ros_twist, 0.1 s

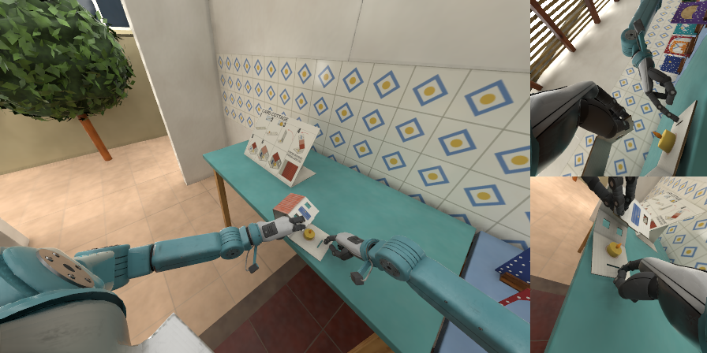R 509 -5 861, 1 1 -100, 70 71 2, 0, tips 32 78 95, 29 110 121, 6 40 64. L 495 134 953, 83 -37 -42, -13 59 -79, 0, tips 15 -37 124, 24 -49 125, 5 -49 125. Base. Head 31 37. Camera 131 45 1410, 69 42 -60, 52 -85 0

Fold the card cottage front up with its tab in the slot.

right_twist: {linear: {x: 0.000, y: 0.000, z: 0.000}, angular: {x: 0.00, y: 0.00, z: 0.00}}
right_gripper: {position: 0.000}
right_thumb: {thumb_x: 0.000, thumb_y: 0.000, thumb_z: 0.000}
right_index: {index_x: 0.000, index_y: 0.000, index_z: 0.000}
right_middle: {middle_x: 0.000, middle_y: 0.000, middle_z: 0.000}
left_twist: {linear: {x: -0.021, y: -0.091, z: -0.031}, angular: {x: 0.69, y: -0.09, z: 0.00}}
left_gripper: {position: 0.000}
left_thumb: {thumb_x: 0.000, thumb_y: 0.000, thumb_z: 0.000}
left_index: {index_x: 0.000, index_y: 0.000, index_z: 0.000}
left_middle: {middle_x: 0.000, middle_y: 0.000, middle_z: 0.000}
cmd_vel: {linear: {x: 0.000, y: 0.000}, angular: {z: 0.00}}
head: {pan: 0.00, tilt: 0.00}
